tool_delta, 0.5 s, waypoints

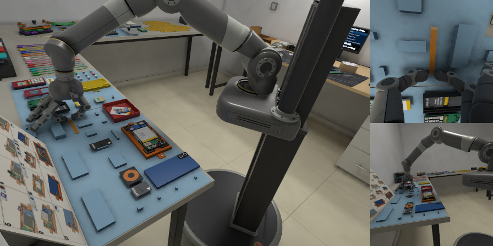R -401 529 735, -7 100 -5, -78 -9 -62, 13, tips 0 -19 158, 30 122 159, 0 17 160, -30 125 157. Base. Camera 534, 6 56 83, 99 -10 0

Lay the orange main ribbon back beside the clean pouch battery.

R500500502500500500490t500505500i500502498m500495500r500500500 B500500500
